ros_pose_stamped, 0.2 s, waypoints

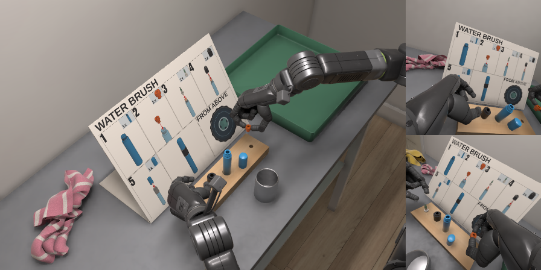R 495 -158 122, -5 26 -96, 98 19 0, 4, tips 18 33 106, 18 59 108, 6 44 67, -10 41 60, -21 41 54. L 506 47 119, 17 -80 -58, -98 -20 -1, 13, tips 15 -27 124, 15 -66 125, 6 -44 74, -10 -40 66, -21 -39 60. Camera 132 521 1008, 39 -52 -76, -82 -58 -2
right_pose: {position: {x: 0.4955, y: -0.1582, z: 0.1223}, orientation: {x: -0.630, y: -0.765, z: -0.085, w: 0.102}}
right_gripper: {position: 0.0036}
right_thumb: {thumb_x: 0.0177, thumb_y: 0.0326, thumb_z: 0.1063}
right_index: {index_x: 0.0182, index_y: 0.0587, index_z: 0.1080}
right_middle: {middle_x: 0.0063, middle_y: 0.0436, middle_z: 0.0667}
right_ring: {ring_x: -0.0103, ring_y: 0.0412, ring_z: 0.0599}
right_little: {little_x: -0.0214, little_y: 0.0408, little_z: 0.0537}
left_pose: {position: {x: 0.5063, y: 0.0465, z: 0.1191}, orientation: {x: 0.688, y: -0.562, z: 0.358, w: 0.288}}
left_gripper: {position: 0.0127}
left_thumb: {thumb_x: 0.0147, thumb_y: -0.0270, thumb_z: 0.1244}
left_index: {index_x: 0.0150, index_y: -0.0659, index_z: 0.1251}
left_middle: {middle_x: 0.0062, middle_y: -0.0435, middle_z: 0.0745}
left_ring: {ring_x: -0.0099, ring_y: -0.0401, ring_z: 0.0659}
left_little: {little_x: -0.0214, little_y: -0.0391, little_z: 0.0596}

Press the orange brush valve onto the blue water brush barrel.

right_pose: {position: {x: 0.4988, y: -0.1186, z: 0.1326}, orientation: {x: -0.630, y: -0.765, z: -0.084, w: 0.103}}
right_gripper: {position: 0.0012}
right_thumb: {thumb_x: 0.0174, thumb_y: 0.0333, thumb_z: 0.1058}
right_index: {index_x: 0.0185, index_y: 0.0553, index_z: 0.1064}
right_middle: {middle_x: 0.0063, middle_y: 0.0436, middle_z: 0.0677}
right_ring: {ring_x: -0.0106, ring_y: 0.0413, ring_z: 0.0602}
right_little: {little_x: -0.0213, little_y: 0.0398, little_z: 0.0547}
left_pose: {position: {x: 0.5065, y: 0.0467, z: 0.1189}, orientation: {x: 0.688, y: -0.562, z: 0.358, w: 0.288}}
left_thumb: {thumb_x: 0.0147, thumb_y: -0.0273, thumb_z: 0.1240}
left_index: {index_x: 0.0147, index_y: -0.0664, index_z: 0.1252}
left_middle: {middle_x: 0.0061, middle_y: -0.0435, middle_z: 0.0746}
left_ring: {ring_x: -0.0099, ring_y: -0.0402, ring_z: 0.0658}
left_little: {little_x: -0.0212, little_y: -0.0393, little_z: 0.0596}
